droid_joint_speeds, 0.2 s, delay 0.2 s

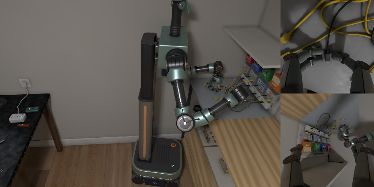R joints 11 41 122 86 -80 -127, 476 -178 286, 30 76 -58, -93 36 0, 126, tips 0 -75 146, 12 74 147, -12 74 147. L joints 2 4 104 2 -104 132, 431 263 1, 3 4 -100, 66 -75 -1, 18, tips 0 18 130, 12 -17 131, -12 -17 131. Torso joints 799. Base. Camera 27 -1312 1096, -12 79 -60, 99 14 0

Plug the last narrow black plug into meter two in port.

[0.00, 0.00, 0.00, 0.00, 0.00, 0.00, 0.00, 0.000, 0.000, 0.000, 0.000, 0.000, 0.000, 0.000, 0.000, 0.000, 0.00, 0.00, 0.00, 0.00, 0.00, 0.00, 0.96, 0.000, -0.012, 0.000, 0.000, 0.013, 0.000, 0.000, 0.013, 0.000, 0.000, 0.000, 0.000, 0.00]
